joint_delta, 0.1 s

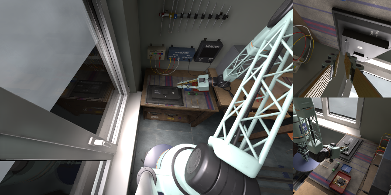R joints 29 62 110 69 64 -7, 704 -54 135, 19 86 -47, -97 8 -23, 18. Torso joints 211. Camera 49 217 882, 54 5 -84, 9 -100 0

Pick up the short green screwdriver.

R468474440346480500522
